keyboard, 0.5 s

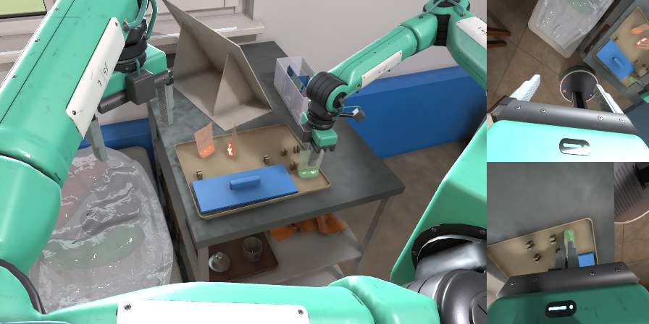R 210 672 740, 0 100 0, 26 0 -97, 2. L -145 371 455, 0 100 0, 66 0 75, 110. Base. Camera 1530, 3 68 73, 100 -5 0

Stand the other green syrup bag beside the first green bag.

R> d1 r62 w17 q9 z4
